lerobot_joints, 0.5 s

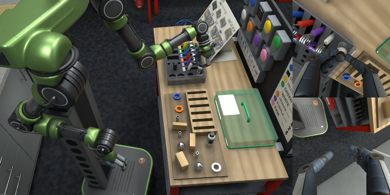R joints 3 -50 138 0 -108 0, 170 -224 957, 35 -2 -94, 94 -4 35, 40, tips 0 -29 145, 12 28 146, -12 28 146. L joints 38 15 91 36 -99 105, 487 474 984, -6 5 -100, 71 -70 -7, 14, tips 0 16 144, 12 -15 147, -12 -15 146. Torso joints 768. Base. Camera 468 -673 2077, -18 60 -78, 98 21 -6
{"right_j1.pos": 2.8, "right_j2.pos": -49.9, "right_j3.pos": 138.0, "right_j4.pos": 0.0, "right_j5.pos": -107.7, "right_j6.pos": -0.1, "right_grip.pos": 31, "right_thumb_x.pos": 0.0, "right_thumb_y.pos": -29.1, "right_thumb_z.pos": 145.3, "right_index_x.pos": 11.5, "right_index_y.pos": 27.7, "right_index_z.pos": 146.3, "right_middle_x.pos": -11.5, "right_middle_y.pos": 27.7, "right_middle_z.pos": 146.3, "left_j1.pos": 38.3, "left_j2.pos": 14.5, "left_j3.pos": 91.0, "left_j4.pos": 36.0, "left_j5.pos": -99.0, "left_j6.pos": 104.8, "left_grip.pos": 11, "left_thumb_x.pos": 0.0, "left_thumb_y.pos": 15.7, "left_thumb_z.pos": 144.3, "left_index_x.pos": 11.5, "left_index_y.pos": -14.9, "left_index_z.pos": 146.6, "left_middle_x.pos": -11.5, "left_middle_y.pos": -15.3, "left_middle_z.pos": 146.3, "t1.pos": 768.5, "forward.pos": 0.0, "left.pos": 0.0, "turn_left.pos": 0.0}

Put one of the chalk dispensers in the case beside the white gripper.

{"right_j1.pos": 2.8, "right_j2.pos": -49.9, "right_j3.pos": 138.0, "right_j4.pos": 0.0, "right_j5.pos": -107.7, "right_j6.pos": -0.2, "right_grip.pos": 32, "right_thumb_x.pos": 0.0, "right_thumb_y.pos": -28.9, "right_thumb_z.pos": 144.9, "right_index_x.pos": 11.5, "right_index_y.pos": 28.0, "right_index_z.pos": 146.4, "right_middle_x.pos": -11.5, "right_middle_y.pos": 28.0, "right_middle_z.pos": 146.4, "left_j1.pos": 38.2, "left_j2.pos": 14.1, "left_j3.pos": 89.3, "left_j4.pos": 35.8, "left_j5.pos": -97.1, "left_j6.pos": 103.5, "left_grip.pos": 0, "left_thumb_x.pos": 0.0, "left_thumb_y.pos": 1.7, "left_thumb_z.pos": 138.4, "left_index_x.pos": 11.5, "left_index_y.pos": -2.1, "left_index_z.pos": 141.6, "left_middle_x.pos": -11.5, "left_middle_y.pos": -2.4, "left_middle_z.pos": 141.4, "t1.pos": 768.5, "forward.pos": 0.1, "left.pos": 0.0, "turn_left.pos": 0.0}
